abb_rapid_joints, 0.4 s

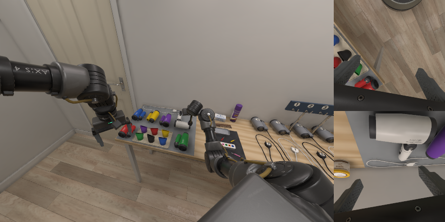R joints 29 21 21 96 -46 -85 48, 631 -529 129, 59 -36 -72, 47 88 -6, 110. L joints 128 -10 -129 85 -47 41 -172, 528 -20 259, 0 0 -100, 0 100 0, 110. Torso joints 733. Camera 126 -44 643, 70 -41 -58, -50 -86 0
T_ROB_R: MoveAbsJ [28.8,21.3,20.7,96.2,-46.0,-85.5,48.4], vmax, fine, tool0;
T_ROB_R: g_MoveTo 110.0;
T_ROB_L: MoveAbsJ [127.7,-9.9,-128.6,84.7,-47.0,40.7,-172.4], vmax, fine, tool0;
T_ROB_L: g_MoveTo 110.0;
Set_torso [733.0];

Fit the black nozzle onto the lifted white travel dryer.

T_ROB_R: MoveAbsJ [34.7,12.1,22.7,95.7,-40.4,-98.6,52.8], vmax, fine, tool0;
